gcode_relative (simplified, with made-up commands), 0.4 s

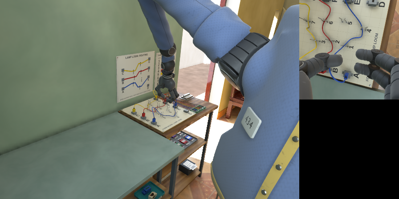R 166 -911 171, -9 -34 -94, -74 65 -17, 22, tips 0 -24 159, 15 21 160, -15 21 160. Base. Camera 399 287 684, -10 -91 -40, -100 9 5

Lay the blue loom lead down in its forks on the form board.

G91 G1 X30.6 Y21.4 Z14.8 A-8.2 B13.1 C13.4 S22.4
